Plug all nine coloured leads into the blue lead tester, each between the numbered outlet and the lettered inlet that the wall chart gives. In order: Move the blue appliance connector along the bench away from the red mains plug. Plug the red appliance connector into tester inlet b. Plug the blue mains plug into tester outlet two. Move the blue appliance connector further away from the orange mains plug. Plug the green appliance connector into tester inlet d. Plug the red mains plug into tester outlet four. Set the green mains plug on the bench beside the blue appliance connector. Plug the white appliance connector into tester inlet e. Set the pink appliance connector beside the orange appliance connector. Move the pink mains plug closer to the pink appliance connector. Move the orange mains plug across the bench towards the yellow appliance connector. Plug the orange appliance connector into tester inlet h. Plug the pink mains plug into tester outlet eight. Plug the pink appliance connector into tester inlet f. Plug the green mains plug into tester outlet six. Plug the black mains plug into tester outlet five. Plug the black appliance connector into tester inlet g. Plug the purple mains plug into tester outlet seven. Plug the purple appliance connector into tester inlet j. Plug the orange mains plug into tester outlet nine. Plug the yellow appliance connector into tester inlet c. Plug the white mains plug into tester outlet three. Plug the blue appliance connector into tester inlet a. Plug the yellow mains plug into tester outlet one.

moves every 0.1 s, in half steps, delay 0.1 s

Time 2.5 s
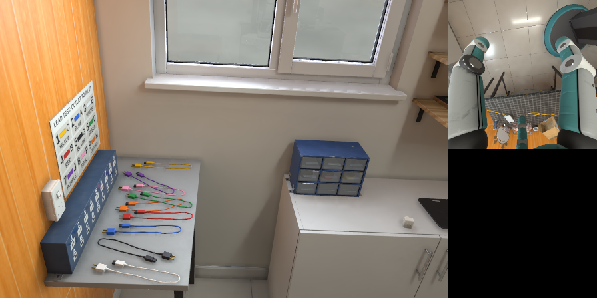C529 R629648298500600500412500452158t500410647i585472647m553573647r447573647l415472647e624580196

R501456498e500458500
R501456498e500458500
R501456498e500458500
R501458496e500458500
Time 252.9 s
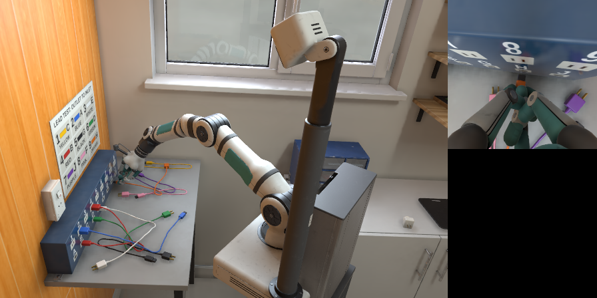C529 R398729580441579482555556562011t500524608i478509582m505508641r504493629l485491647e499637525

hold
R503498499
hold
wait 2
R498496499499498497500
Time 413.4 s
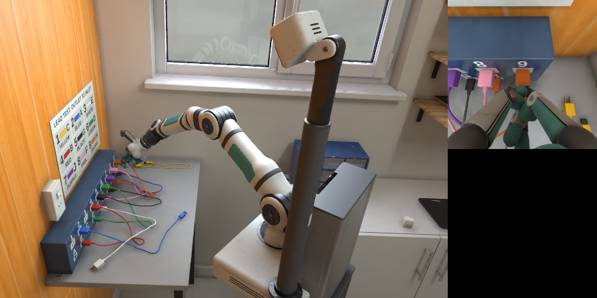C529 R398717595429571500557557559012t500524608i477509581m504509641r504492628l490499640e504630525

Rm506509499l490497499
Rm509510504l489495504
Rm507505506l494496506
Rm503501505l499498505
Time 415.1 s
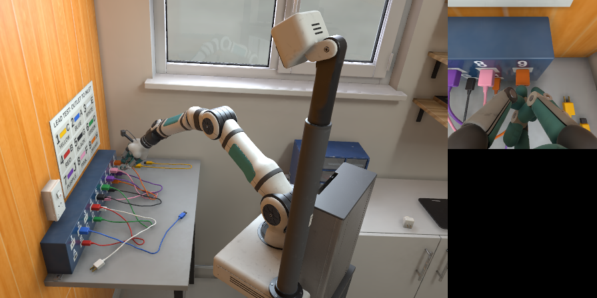C529 R398717595429571500557557559022t500524608i477509581m514520647r504492628l476493646e504630525

R540446524500502500500
R554442544499506497500
R563450563500508496500
R567468575500510496500
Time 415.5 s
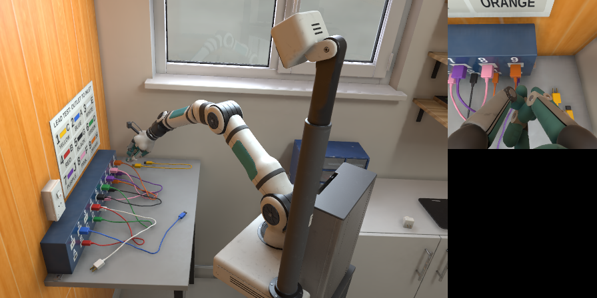C529 R406707600430571502559557558022t500523609i477509581m514520647r504492628l476493646e509624525

R568488580500510496500
R568502580500510494500
R567522577500512494500
R561542571500512496500
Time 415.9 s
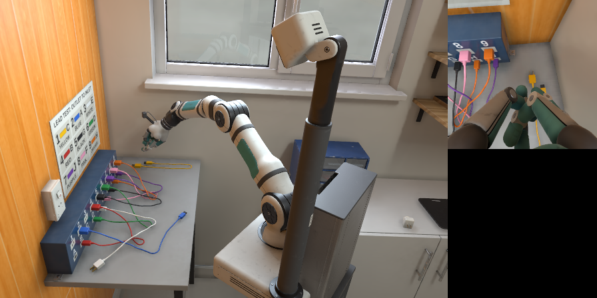C529 R421704617433574506565554553022t500524608i477509581m514520647r504492628l476493646e515626531

R541564555500510496500
R524578537500508496500
R506568517501506498500
R498546506
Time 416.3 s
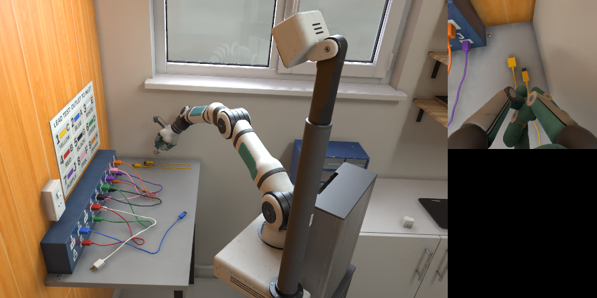C529 R430717630436576510571552547022t500523609i477509581m514520647r504492628l476493646e517637538

R496520500
R499506497
hold
hold
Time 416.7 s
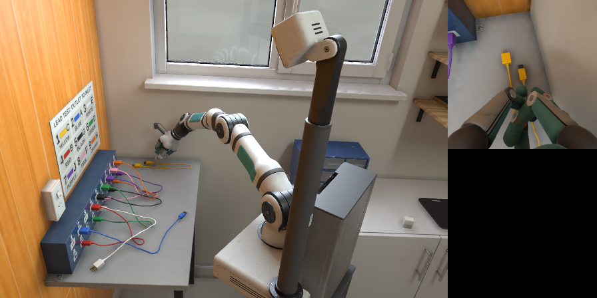C529 R430724631436576512571552547022t500524608i477509581m514520647r504492628l476493646e516641540

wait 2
Rm498496500l504501500
hold
Rm498497500
hold
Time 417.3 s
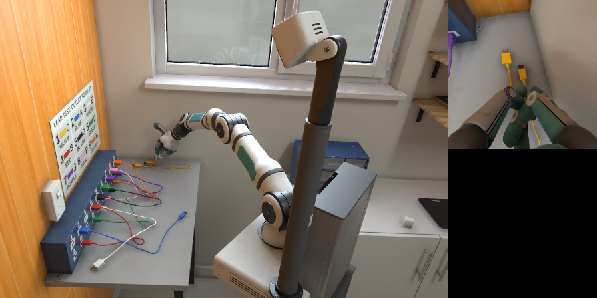C529 R430724631436576512571552547020t500523609i477509581m513518647r504492628l479493646e516641539

hold
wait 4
R489506502
R476516508498498499500
R469526509499494497500
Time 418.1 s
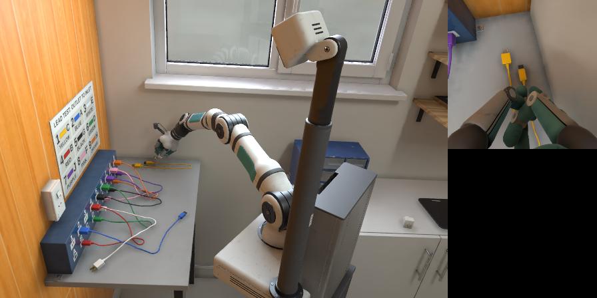C529 R429725632436576512571552547019t500523609i477509581m512517647r504492628l480494646e515643540

R469530509501494498500
R474532505502496501500
R481530504
R489522500
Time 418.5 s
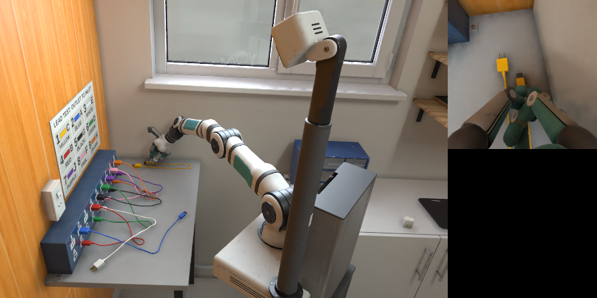C529 R422732634437577509570551549019t500524608i477509581m512517647r504492628l480494646e512659542

R494516498
R500506496
R502500494500498500500
R502496494l500500501
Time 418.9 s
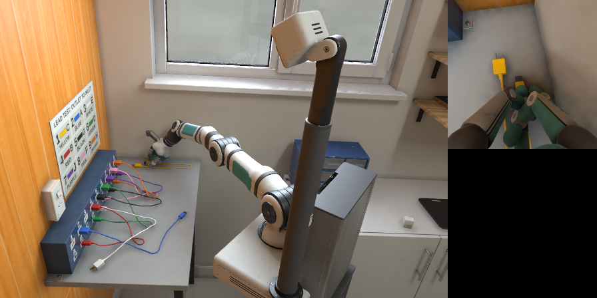C529 R420736634437577509570552549019t500524609i477509581m512516647r504492628l480494646e511666542

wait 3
Rl501501500
hold
R501498496
hold
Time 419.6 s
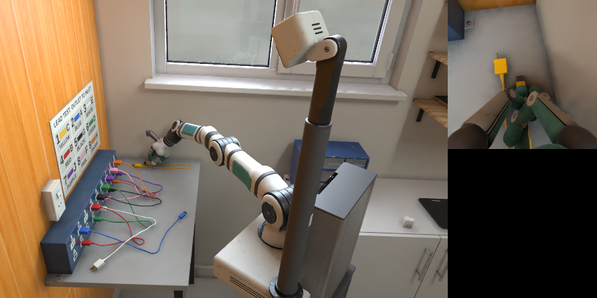C529 R420736634437577509570552550019t500524608i477509581m512516647r504492628l481494647e511666542

R501496496l499500500
hold
hold
Rm494491499l510503499
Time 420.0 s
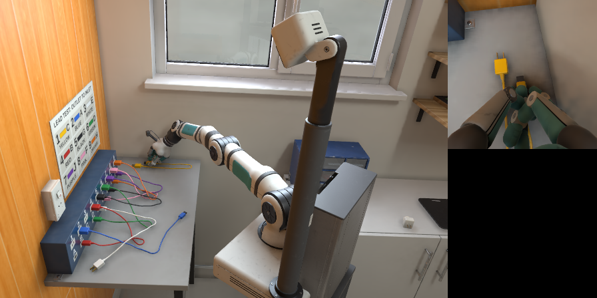C529 R420736633437577509570552550019t500523609i477509581m512516647r504492628l481494647e511666542

Rm488484489l520506487
Rm487483487l521506487
Rm486484486l520508486
Rm484486486l518511486
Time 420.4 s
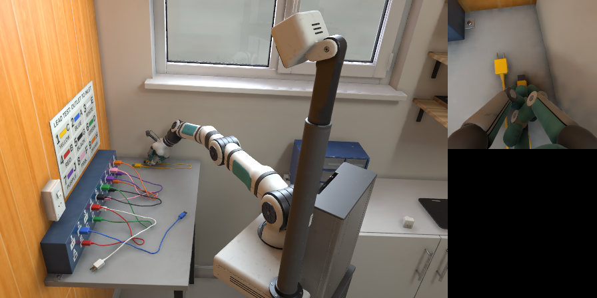C529 R420736633437577509570552550015t500524608i477509581m510510645r504492628l488493644e511666542

Rm482488486l517513486
hold
Rm483487486l517513486
Rm484485486
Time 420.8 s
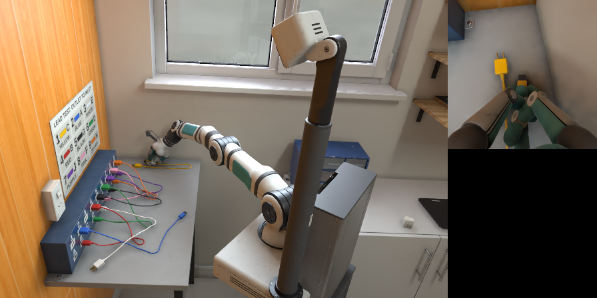C529 R420736633437577509570552550015t500524607i477509581m509511644r504492629l489492644e511666542

hold
hold
R505484493
R509468488
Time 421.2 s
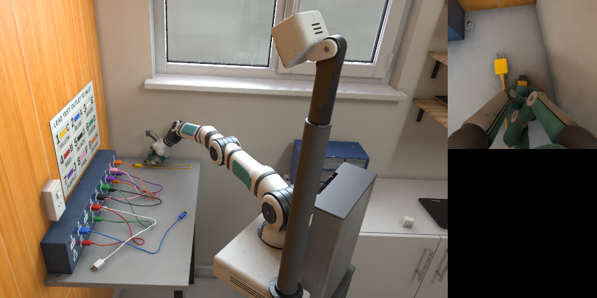C529 R420736633437577508570552550015t500524608i477509581m508511644r504492628l489492644e511666542

R516450481
R522442472
R527438459500496500500
R533442448500490500500
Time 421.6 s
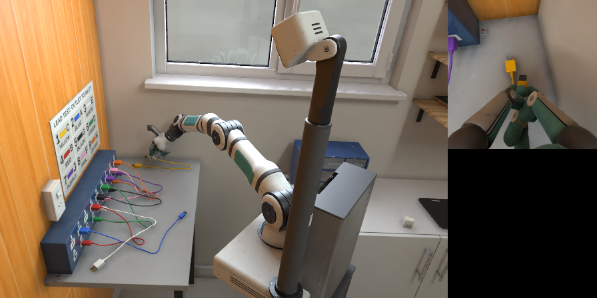C529 R423725629437577509569552550015t500524607i477509581m508511644r504492629l489492644e512648540

R540448436498480499500
R545458427499470497500
R553470424501462498500
R559480424501458498500
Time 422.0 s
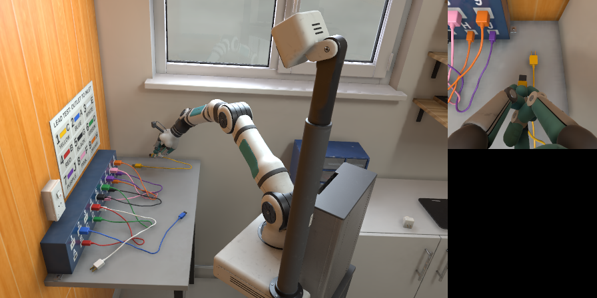C529 R432715614436577498560551562015t500524608i477509581m508511644r504492629l489492644e518628534

R563492426498456499500
R565502427498458499500
R564506424499464497500
R561506421501470498500
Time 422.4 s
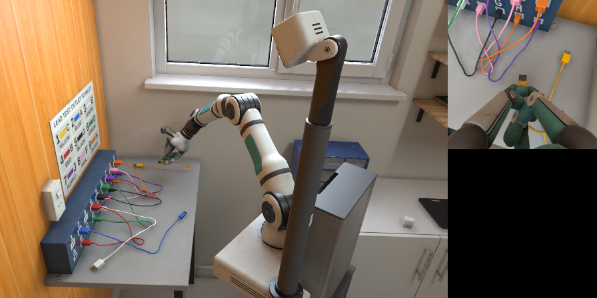C529 R446714597440577479539551577015t500524608i477509581m508511644r504492629l489492644e524618530

R559506420501478498500
R554506416499486497500
R547502411499490497500
R542500409501490498500
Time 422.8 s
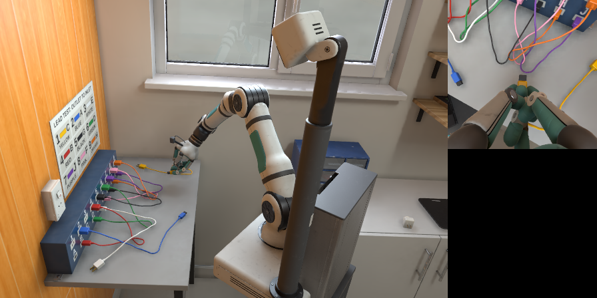C529 R458715578444578472528550582015t500524607i477509581m508511644r504492629l489492644e529608523

R536498407501490498500
R530498406501492498500
R520494405501492498500
R510490403501492498500
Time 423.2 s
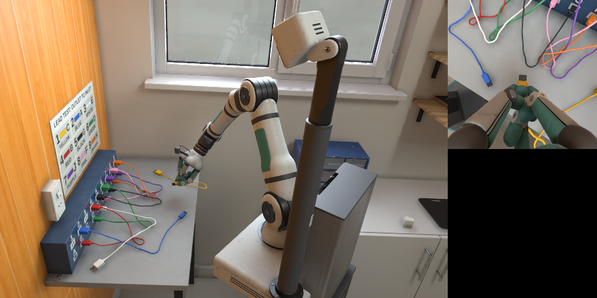C529 R465715558447579469523548584015t500524608i477509581m508511644r504492629l489492644e533598512

R500488401501494498500
R491486402500494500500
R483482405500494500500
R478482412
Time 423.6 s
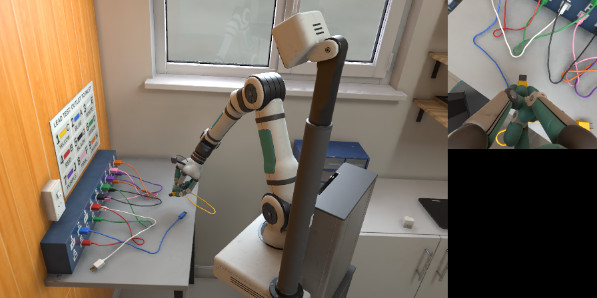C529 R464713536449580468520547586015t500524607i477509581m508511644r504492629l489492644e535591499

R481484428501500498500
R486488447
R494492472
R499498491499500502500
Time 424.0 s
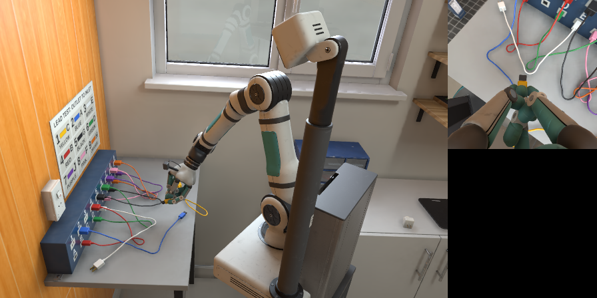C529 R459710522450580468520547586015t500524609i477509581m508511644r504492628l489492644e537587488

R502498501
hold
hold
hold
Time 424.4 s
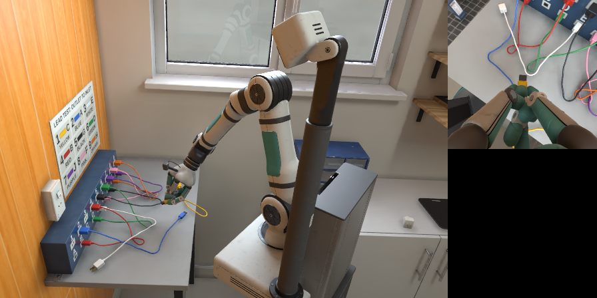C529 R459710521449580468520547586015t500524607i477509581m508511644r504492629l489492644e537587488

R503498503
hold
hold
hold
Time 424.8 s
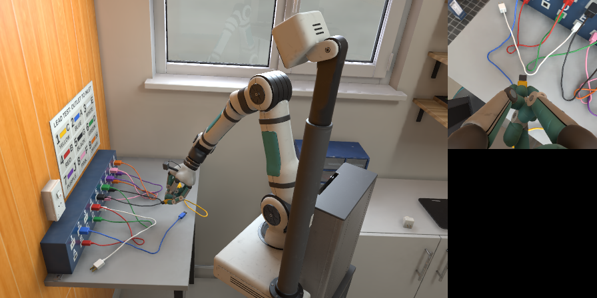C529 R459710522449580468520547586015t500524608i477509581m508511644r504492629l489492644e537587488

R500480496
R494460487500502500500
R482442469500504500500
R469432454502508501500
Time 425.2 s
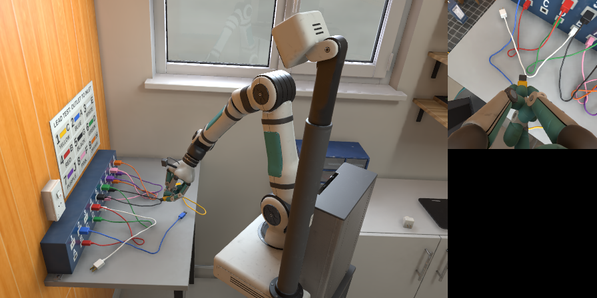C529 R458704520449580469521547586015t500524608i477509581m508511644r504492629l489492644e539585485

R450440440502514501500
R437456430503518499500
R425478432503522499500
R419498438502526501500
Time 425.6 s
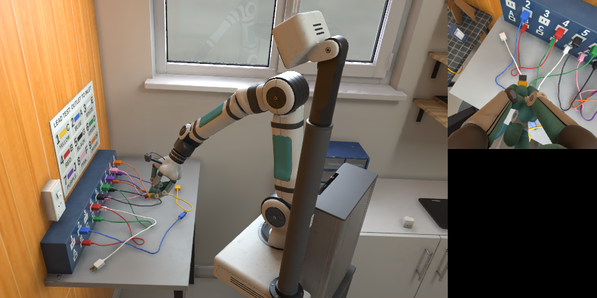C529 R445693506447581476531545584015t500524607i477509581m508511644r504493629l489492644e546583474

R413516449502528501500
R411530459502528501500
R413548475502526501500
R418560490503526499500
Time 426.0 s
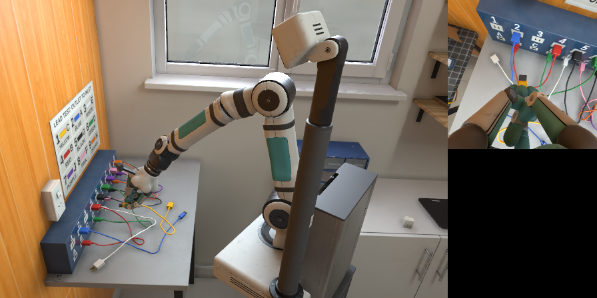C529 R425698496443582489548543577015t500524608i477509581m508511644r504492629l489492644e538584474

R426572503503524499500
R435580513502518501500
R448582518502514501500
R459578516502508501500
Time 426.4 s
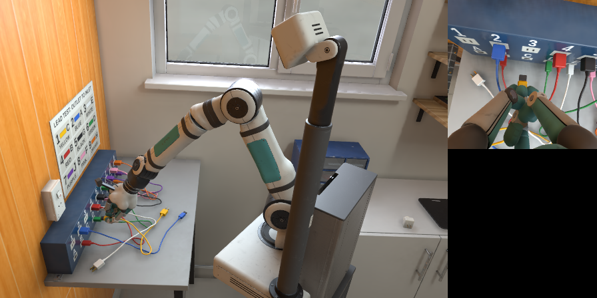C529 R409714497443582499560541569015t500524607i477509581m508511644r504493629l489492644e518591477

R473566509502504501500
R485550505
R494530504
R499518504
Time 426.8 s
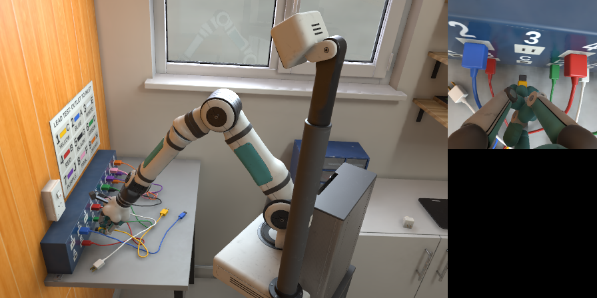C529 R403728499444583502562541567015t500524609i477509581m508511644r504492628l489492644e505599480

hold
hold
R502498501
hold
R502498501
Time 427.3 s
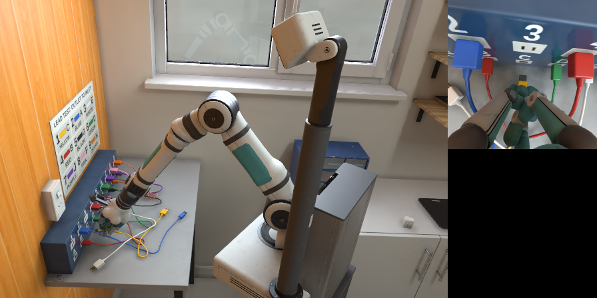C529 R402729499443582502561541567015t500524608i477509581m508511644r504492629l489492644e503601480

R494498500497500503500
R485498501496500505500
R485498501496500505500
R486496499496500505500
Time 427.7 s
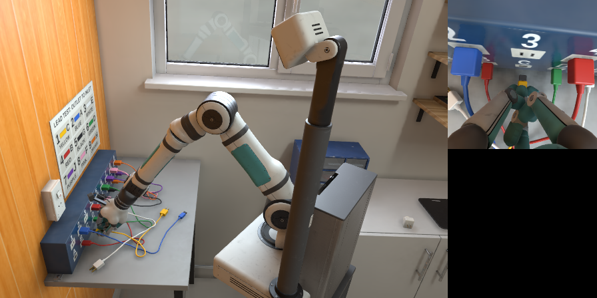C529 R400729499442581500561543567015t500524607i477509581m508511644r504493629l489492644e502602481

R489496500
R491498501
hold
hold
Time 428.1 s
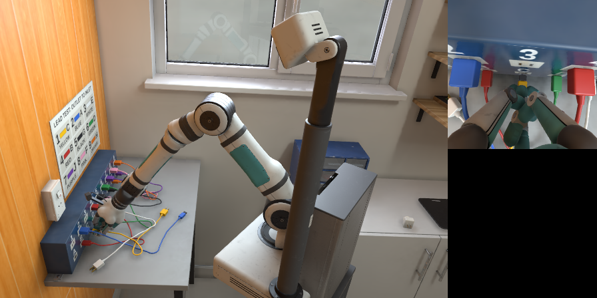C529 R397729499440580499560545566015t500524608i477509581m508511644r504492629l489492644e500603481

hold
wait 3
R498498499
R494498500
R491498501
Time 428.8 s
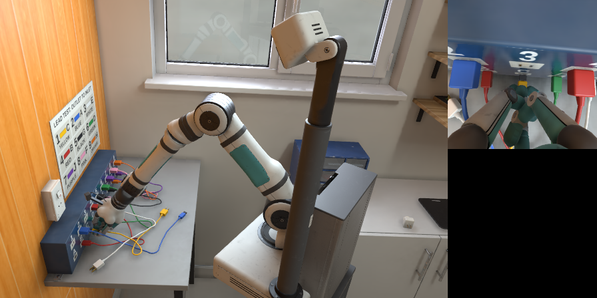C529 R396729499440580499560545566015t500524608i477509581m508511644r504492629l489492644e500603481

R494498500
R496498500
hold
hold
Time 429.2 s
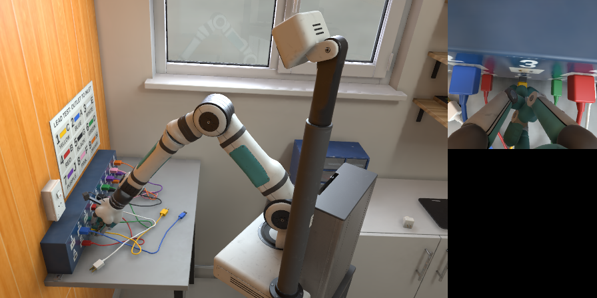C529 R395729499440580499560545566015t500524607i477509581m507512644r504493629l488493644e499604481

hold
R497498501
R493498502
R489498500
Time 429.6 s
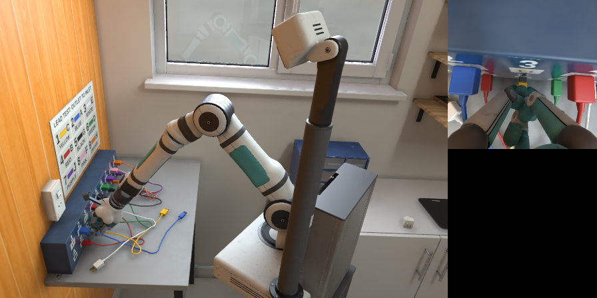C529 R395729499440580499560545566015t500524609i477509581m506513644r504492628l487493644e499604481

R487498501
R484500502
hold
R489500502
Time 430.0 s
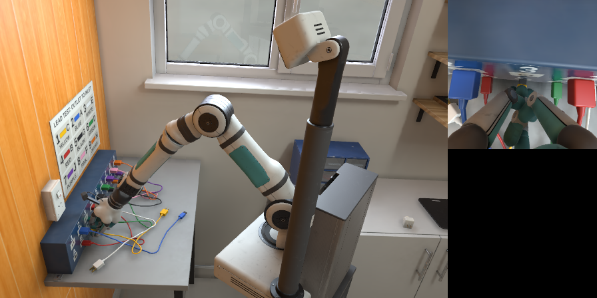C529 R394729499441580499560545566015t500524608i477509581m503514643r504493629l485494645e499605481

R490498503
hold
hold
hold
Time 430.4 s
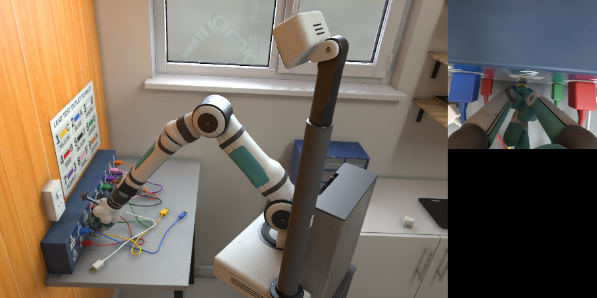C529 R393729499441580499560545566015t500524607i477509581m503514643r504493629l485494645e498605481

Rm499497496l504503496
Rm506508500l490497500
Rm507508500l490497499
Rm507508499l490496499
Rm508507501l495498501
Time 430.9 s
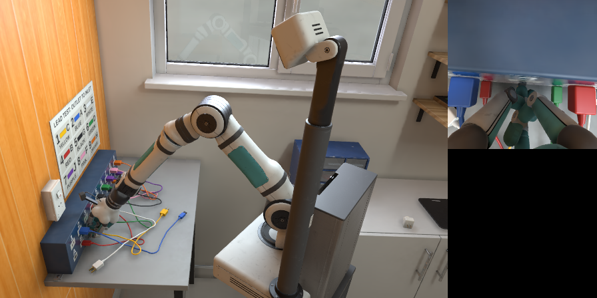C529 R392729499440580499560545566019t500524608i477509581m507519642r504492629l478492644e498605481

Rm505502503l500500502
Rm503498504l503502502
Rl503502502
hold
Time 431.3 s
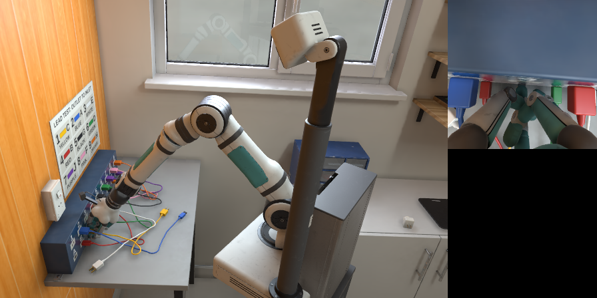C529 R392729499440580499560545566024t500523609i477509581m514523645r504492628l475491646e498605481

Rm500498501
hold
hold
R513500501499502497500
R523502500498504495500
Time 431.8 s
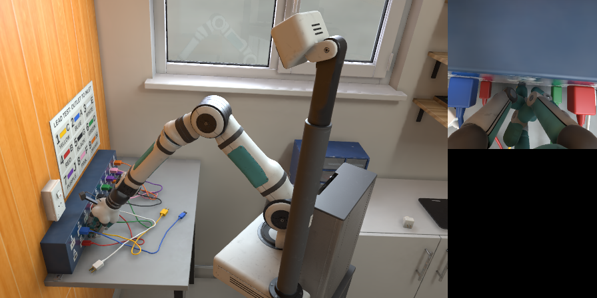C529 R392729499440580499560545566022t500524608i477509581m514520647r504492628l477492647e498605481

R525502501495506496500
R525504501495506496500
R528506500496506494500
R526506499496506494500
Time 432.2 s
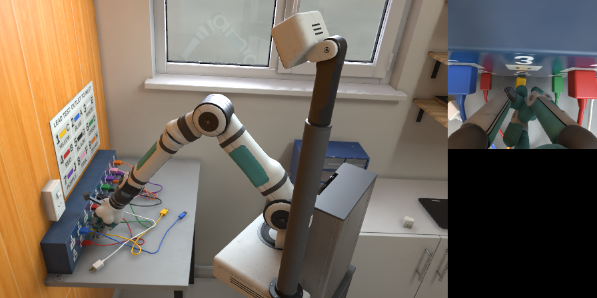C529 R397730499443582499564545562022t500523609i477509581m514520647r504492628l477492647e500604481

R517504500
hold
hold
Rm494491500l510503500
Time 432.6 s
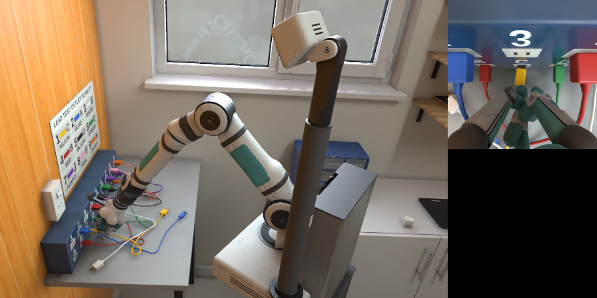C529 R400731499445584499567544560022t500524608i477509581m514520647r504492628l477492647e501603481

Rm490486494l516505494
Rm487482488l521507488
Rm488483486l520507486
Rm489484485l519506485
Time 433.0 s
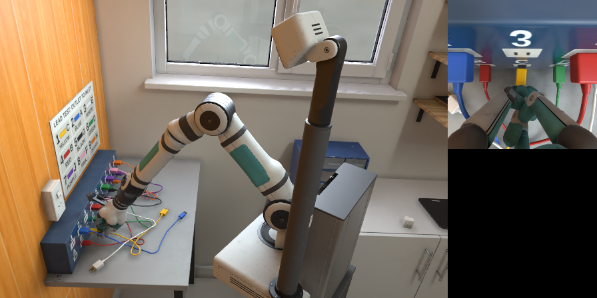C529 R400731499445584499567544560012t500523609i477509581m505507642r504492628l490497642e500603481

Rm488485484l518507485
Rl518507485
Rm488486484l518507485
Rm487486484l518507485
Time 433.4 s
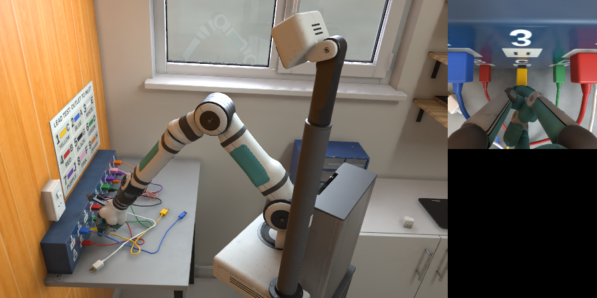C529 R400732499445584499567544560010t500524607i477509581m505504639r505492628l492496640e500603481

hold
Rl518508484
hold
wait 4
R494496500
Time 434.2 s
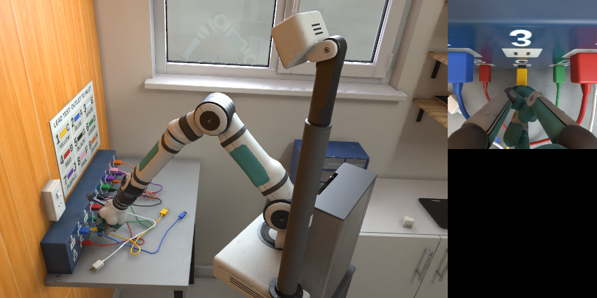C529 R400732499446584499567544560010t500524608i477509581m505504639r505492628l493496640e500603481

R487496499
R483494500
R477494500l518508484
R472496500
